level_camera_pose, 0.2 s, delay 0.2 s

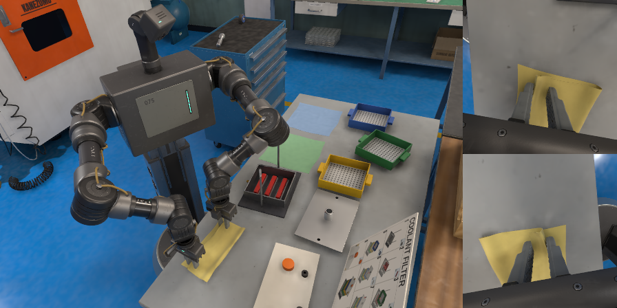R -233 1024 640, 0 100 0, -84 0 55, 21. L -125 1025 805, 0 100 0, 83 0 -55, 21. Base. Camera 1041, -6 64 77, 100 9 0
R442756410500600500416500555021 L469756451500600500583500445021 B500500500

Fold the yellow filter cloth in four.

R442756410500600500416500555017 L469756451500600500583500445017
